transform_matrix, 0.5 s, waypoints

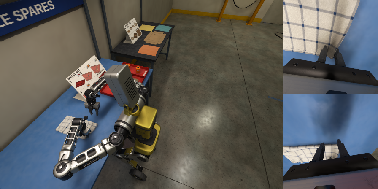R 391 35 68, -4 22 -98, -97 -26 -2, 40. L 366 207 14, 5 0 -100, -100 -2 -5, 23. Base. Camera -219 475 1005, 25 -63 -74, -93 -37 0
right matrix: 0.257 -0.965 -0.042 0.391 -0.941 -0.260 0.217 0.035 -0.221 -0.017 -0.975 0.068; gripper: 0.040
left matrix: 0.017 -0.998 0.053 0.366 -1.000 -0.017 -0.002 0.207 0.003 -0.053 -0.999 0.014; gripper: 0.023
base: 0.000 0.000 0.000

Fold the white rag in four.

right matrix: 0.257 -0.965 -0.042 0.391 -0.941 -0.260 0.217 0.035 -0.221 -0.016 -0.975 0.068
left matrix: 0.017 -0.998 0.063 0.372 -1.000 -0.017 -0.004 0.207 0.005 -0.063 -0.998 0.012; gripper: 0.015
